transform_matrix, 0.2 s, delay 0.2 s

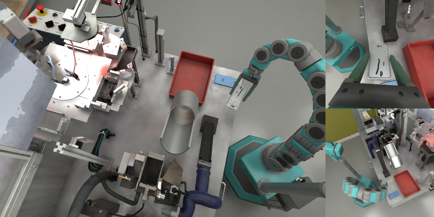R 433 113 139, -31 53 -79, 86 51 1, 61. Camera 255 642 1215, 27 -15 -95, -48 -87 0
matrix: -0.408 0.860 -0.308 0.433 0.676 0.511 0.531 0.113 0.614 0.008 -0.789 0.139; gripper: 0.061

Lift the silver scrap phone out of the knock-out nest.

matrix: -0.616 0.680 -0.397 0.433 0.569 0.733 0.373 0.109 0.544 0.004 -0.839 0.091; gripper: 0.052
